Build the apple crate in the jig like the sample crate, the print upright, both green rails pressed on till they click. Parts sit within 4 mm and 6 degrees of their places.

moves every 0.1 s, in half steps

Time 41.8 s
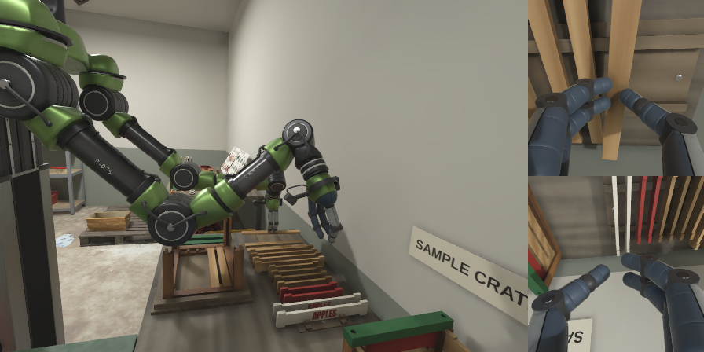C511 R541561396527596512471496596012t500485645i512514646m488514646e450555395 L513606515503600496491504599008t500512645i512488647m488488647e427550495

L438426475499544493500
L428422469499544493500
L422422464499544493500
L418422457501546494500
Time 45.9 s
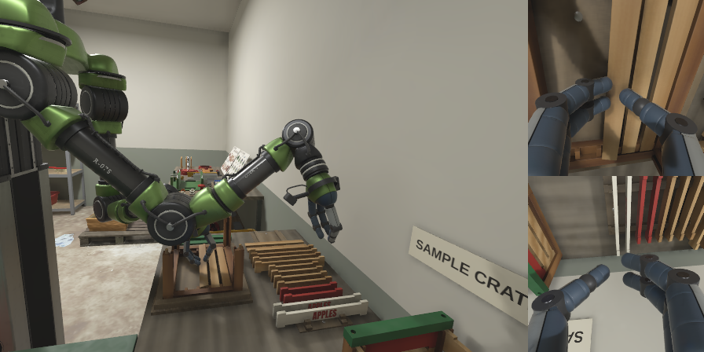C511 R541561396527596512471496596012t500485645i512514646m488514646e450555395 L454610449518598507595481524008t500512645i512488647m488488647e359583488

L498504499496500498500
L497506501495500497500
L497504501
L495502502
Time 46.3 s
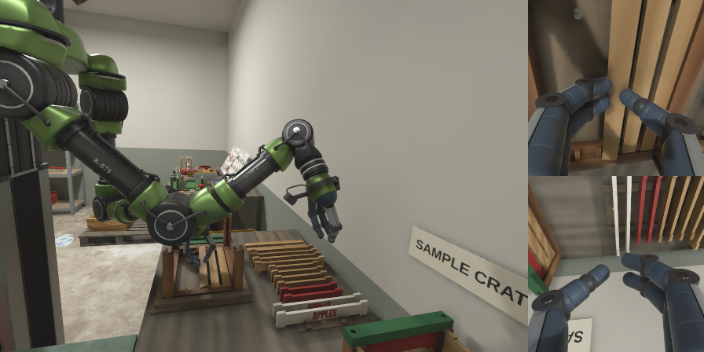C511 R541561396527596512471496596012t500485645i512514646m488514646e450555395 L454611449519598505595480524008t500512645i512488647m488488647e358583489

L493502501497500501500
L496502500497500505500
L499504502496500511500
L505504503497500519500
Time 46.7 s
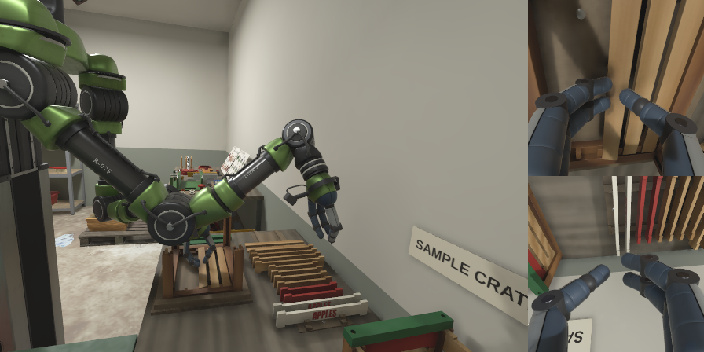C511 R541561396527596512471496596012t500485645i512514646m488514646e450555395 L454612449515599503596485525008t500512645i512488647m488488647e358583489

L507506504495500522500
L506502501495500518500
L502500501
hold
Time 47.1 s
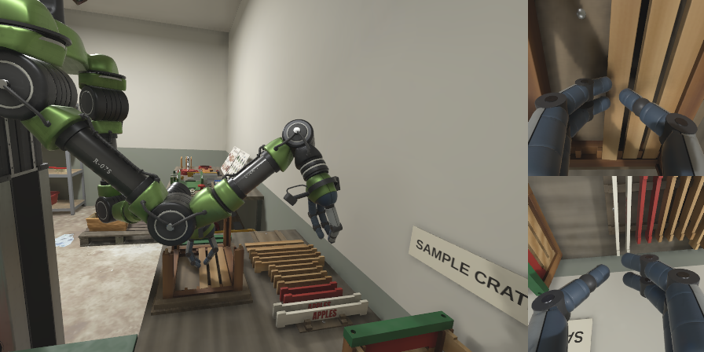C511 R541561396527596512471496596012t500485645i512514646m488514646e450555395 L454612449505600501597495525008t500512645i512487647m488487647e363583486

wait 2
Lt500490495i500508496m500508496
Lt500499499i500501499m500501499
Lt500505501i500497500m500497500
Lt500506501i500496500m500496500
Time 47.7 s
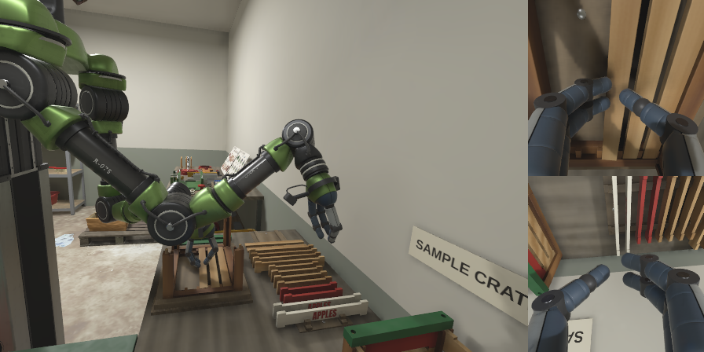C511 R541561396527596512471496596012t500485645i512514646m488514646e450555395 L454612449506600501597494525008t500513644i512487646m488487646e363583486

Lt500506501
Lt500503500
hold
L497498501
L497486501
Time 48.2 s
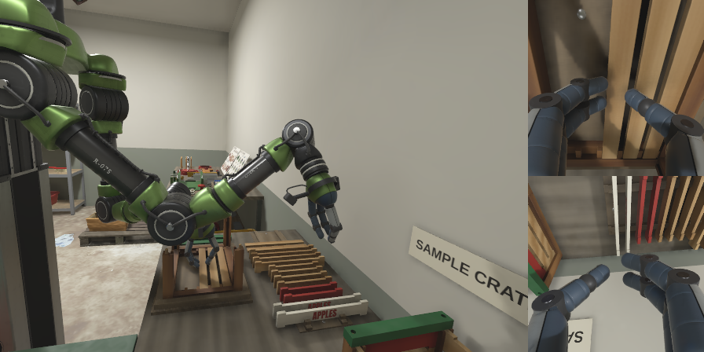C511 R541561396527596512471496596012t500485645i512514646m488514646e450555395 L454612449506600501597494525018t500518645i512483646m488483646e363583486

L497472501500496500500
L501462503499488502500
L505456507498480504500
L517450519497470505500
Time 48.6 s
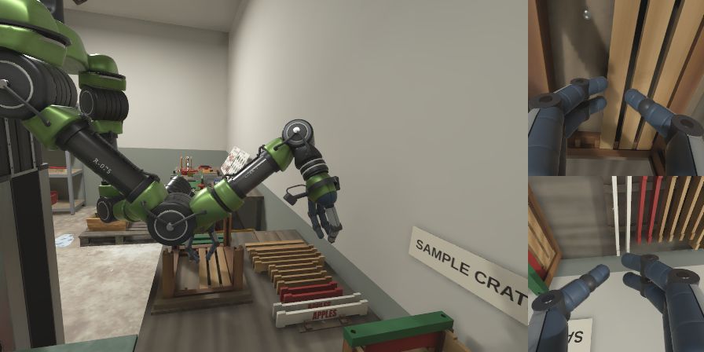C511 R541561396527596512471496596012t500485645i512514646m488514646e450555395 L454608449505600501596495529018t500518645i512483646m488483646e365582485

L530442533495462504500
L546440546495458504500
L555438558495456504500
L561442563495456504500
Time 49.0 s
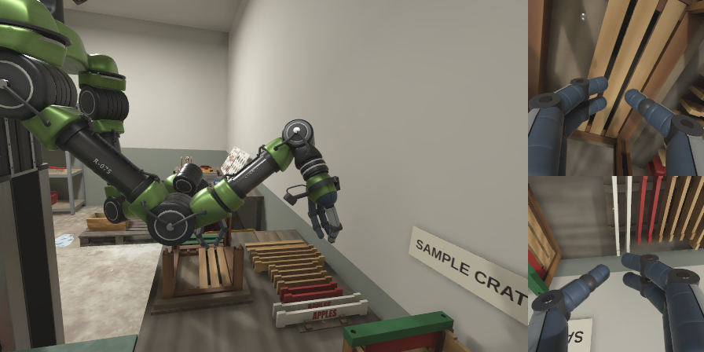C511 R541561396527596512471496596012t500485645i512514646m488514646e450555395 L462597456502600498585499552018t500518645i512483646m488483646e375580481

L564446570495456504500
L568456576493454505500
L569466582493456505500
L571486587492456502500
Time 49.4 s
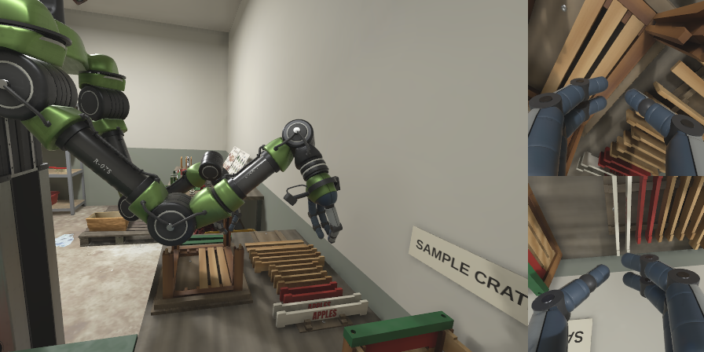C511 R541561396527596512471496596012t500485645i512514646m488514646e450555395 L473589469500600494568504573018t500518645i512483646m488483646e389576480

L572504592491456500500
L572522597488456498500
L572532597486456497500
L570542593486458497500
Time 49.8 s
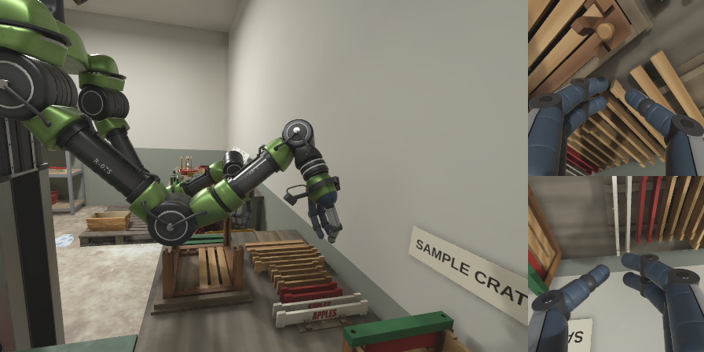C511 R541561396527596512471496596012t500485645i512514646m488514646e450555395 L486592485502599487547510588018t500518645i512483646m488483646e399572485

L572544588490458497500
L574544573493456501500
L575540559498456504500
L574538543503456506500
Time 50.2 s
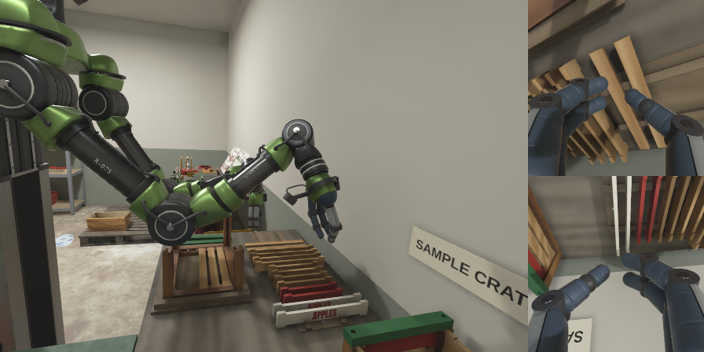C511 R541561396527596512471496596012t500485645i512514646m488514646e450555395 L499600499505598483522515596018t500518645i512483646m488483646e409566491

L571536532510456508500
L565534522511456509500
L555532517512458507500
L540528511512462507500
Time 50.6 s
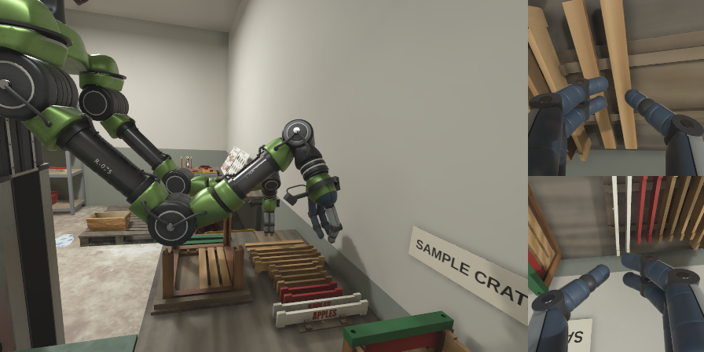C511 R541561396527596512471496596012t500485645i512514646m488514646e450555395 L511606504504599490496511599018t500518645i512483646m488483646e423554491

L527526506512466507500
L512520502511472506500
L502514501507478504500
hold
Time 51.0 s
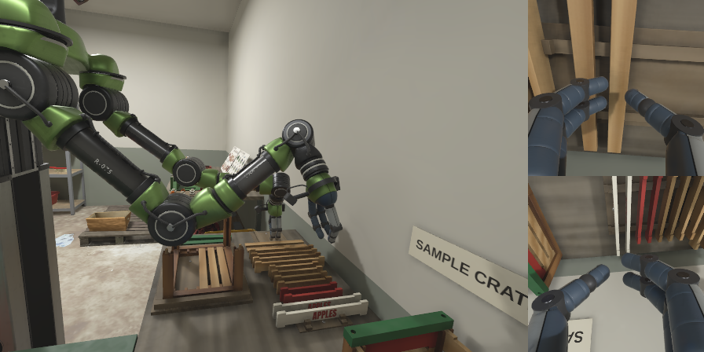C511 R541561396527596512471496596012t500485645i512514646m488514646e450555395 L515611505501600496477504597018t500518645i512483646m488483646e432544490

L495502502502494501500
hold
hold
hold
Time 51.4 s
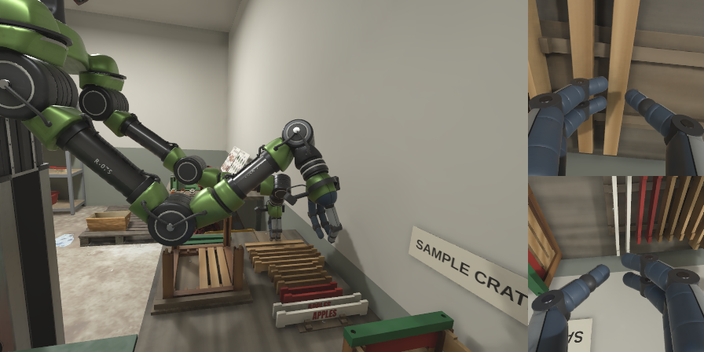C511 R541561396527596512471496596012t500485645i512514646m488514646e450555395 L515611505501600497475503597018t500518645i512483646m488483646e433543490

L497510501
L495522502
L495526502
L496518503
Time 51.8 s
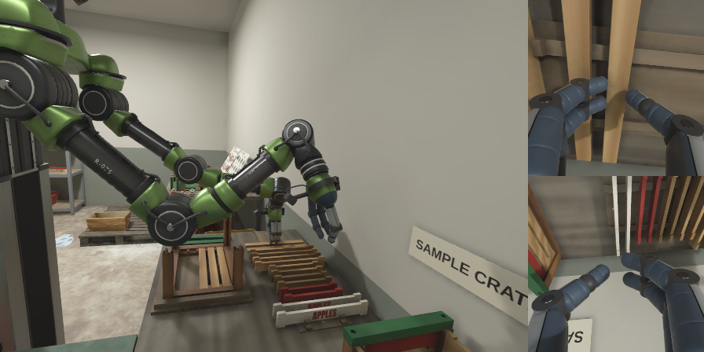C511 R541561396527596512471496596012t500485645i512514646m488514646e450555395 L515615505500600497475503597018t500518645i512483646m488483646e433542490

L497508501
hold
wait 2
L495498502
hold
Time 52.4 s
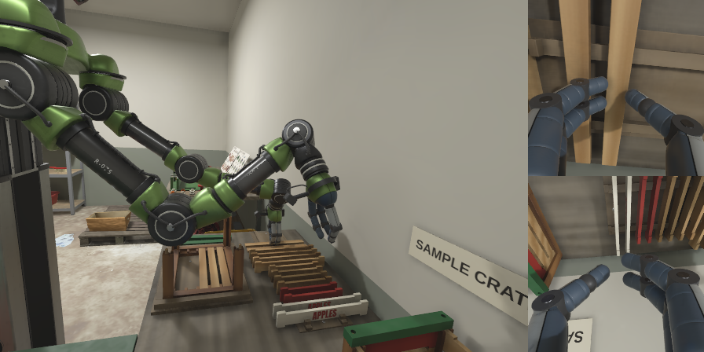C511 R541561396527596512471496596012t500485645i512514646m488514646e450555395 L515616505501600497475503597018t500518645i512483646m488483646e434541490

Lt500496500i500504500m500504500
hold
Lt500496500i500504500m500504500
Lt500497499
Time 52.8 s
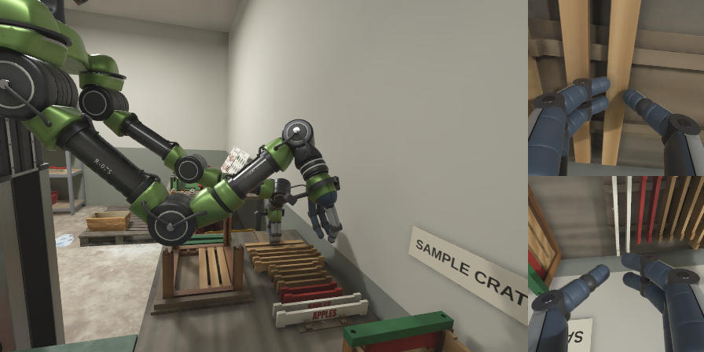C511 R541561396527596512471496596012t500485645i512514646m488514646e450555395 L515615505501600497475503597012t500515645i512486647m488486647e434542490

Lt500494498i500505498m500505498
Lt500493497i500506498m500506498
Lt500494498m500506498
Lt500494498i500506498
Lt500493498i500507498m500507498
Lt500492497i500507497m500507497
hold
Lt500490496i500509497m500509497
L496490500501500498500
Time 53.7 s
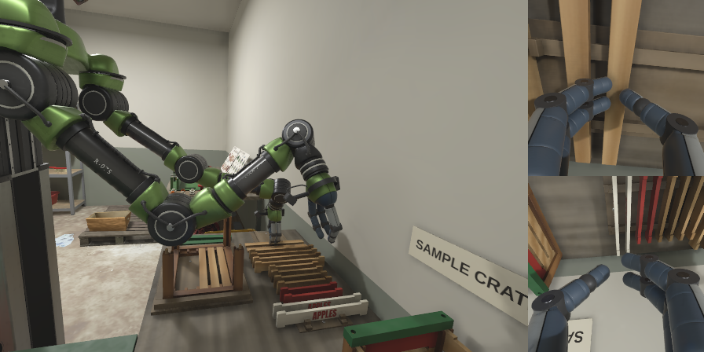C511 R541561396527596512471496596012t500485645i512514646m488514646e450555395 L515615505501600497475503597008t500512644i512487646m488487646e434541490

L496476500504504497500t500489495i500510496m500510496
L491458484507508499500
L483448456510514499500t500487494i500511495m500511495
L470446422513520501500
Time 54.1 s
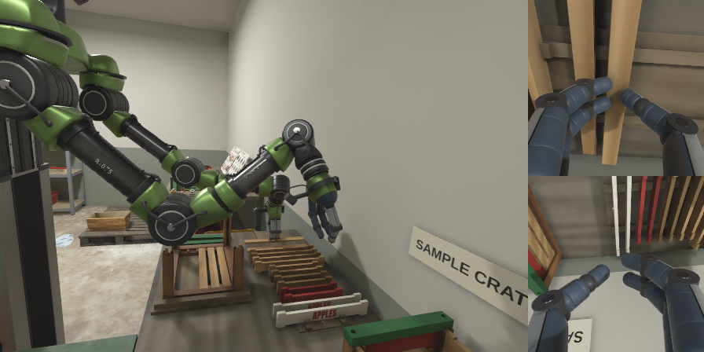C511 R541561396527596512471496596012t500485645i512514646m488514646e450555395 L514610503501600501479500598008t500512644i512488646m488488646e430546488

L461448396515522502500
L451452382515526502500
L444460378514528503500
L432470383515534506500
